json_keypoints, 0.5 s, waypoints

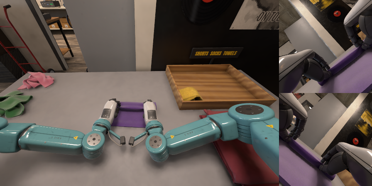R 535 -32 854, 71 7 -71, 71 -2 71, 4, tips 15 36 124, 21 54 126, 4 55 125. L 541 109 854, 70 -12 -70, -71 2 -71, 3, tips 15 -38 124, 21 -56 126, 4 -55 126. Base. Head 0 43. Camera 187 0 1282, 73 0 -68, 0 -100 0
{"right": {"points": [450.6, -40.7, 938.5, 526.9, -32.2, 845.4, 543.7, -32.7, 862.2], "thumb": [15.1, 35.7, 124.5], "index": [21.2, 54.4, 125.9], "middle": [4.3, 54.5, 125.5]}, "left": {"points": [457.0, 123.6, 938.3, 533.2, 109.6, 846.1, 549.2, 109.1, 862.1], "thumb": [15.4, -37.7, 124.2], "index": [21.0, -55.9, 125.5], "middle": [4.3, -54.9, 125.7]}, "base": [0.0, 0.0, 0.000], "head": [0.000, 0.749]}

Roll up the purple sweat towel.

{"right": {"points": [443.5, -40.3, 938.3, 521.0, -32.0, 846.6, 535.2, -32.5, 860.7], "thumb": [15.2, 38.2, 124.0], "index": [21.0, 52.2, 124.8], "middle": [4.3, 53.6, 125.1]}, "left": {"points": [450.5, 123.0, 939.0, 526.8, 109.6, 846.7, 541.5, 109.3, 861.3], "thumb": [15.5, -39.1, 123.7], "index": [20.8, -54.4, 124.8], "middle": [4.3, -54.5, 125.6]}}
